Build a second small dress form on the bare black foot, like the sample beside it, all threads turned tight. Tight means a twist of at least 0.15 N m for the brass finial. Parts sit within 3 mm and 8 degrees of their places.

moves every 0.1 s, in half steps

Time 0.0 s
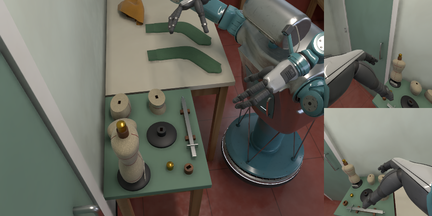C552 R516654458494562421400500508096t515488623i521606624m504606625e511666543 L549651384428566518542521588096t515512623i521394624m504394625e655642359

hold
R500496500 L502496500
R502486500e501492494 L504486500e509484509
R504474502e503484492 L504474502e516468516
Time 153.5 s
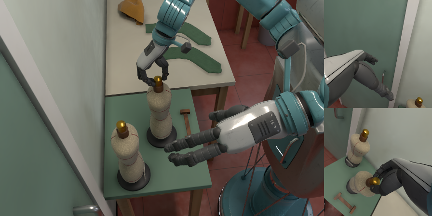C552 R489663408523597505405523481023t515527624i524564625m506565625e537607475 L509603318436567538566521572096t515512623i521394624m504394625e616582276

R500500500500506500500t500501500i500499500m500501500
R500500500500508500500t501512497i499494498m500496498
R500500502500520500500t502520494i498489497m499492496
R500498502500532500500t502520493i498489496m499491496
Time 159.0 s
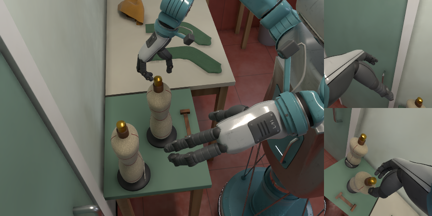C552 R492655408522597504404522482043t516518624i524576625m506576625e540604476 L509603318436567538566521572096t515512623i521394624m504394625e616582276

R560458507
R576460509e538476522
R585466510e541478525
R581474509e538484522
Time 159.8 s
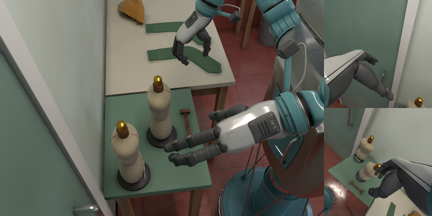C552 R518643412522598504404522482044t515517624i524576625m506576625e552598484 L509603318436567538566521572096t515512623i521394624m504394625e616583276

hold
hold
hold
hold
hold
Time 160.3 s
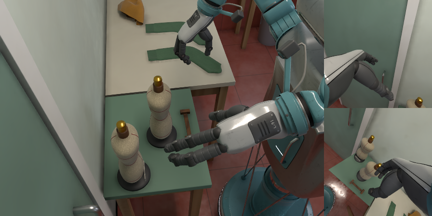C552 R519643412522597504404523482044t515517624i524576625m506576625e551599485 L509603318436567538566521572096t515512623i521394624m504394625e616582276

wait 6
R502500500
hold
R500500500
hold
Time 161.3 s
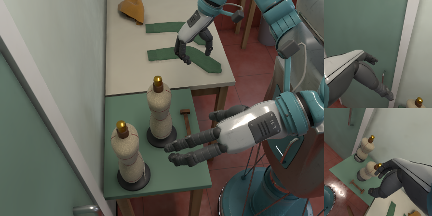C552 R519643412522597504404523482044t515517624i524576625m506576625e552599485 L509603318436567538566521572096t515512623i521394624m504394625e616582276

hold
hold
hold
hold
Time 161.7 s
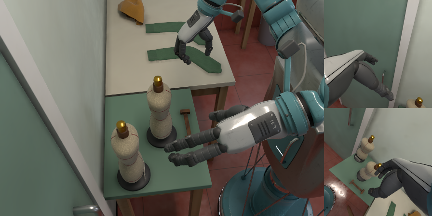C552 R519643412522597504404523482044t515517624i524576625m506576625e551599485 L509603318436567538566521572096t515512623i521394624m504394625e616582276

done
